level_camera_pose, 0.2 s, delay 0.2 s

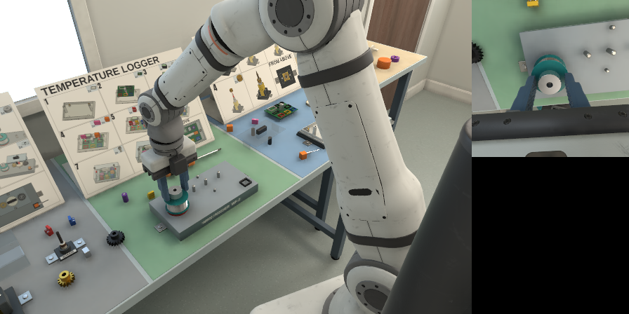R -148 555 608, 0 100 0, 76 0 65, 41. Camera 644, -1 60 80, 100 1 0
R463639402500600500576500565041

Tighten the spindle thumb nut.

R463639402500600500576500565001
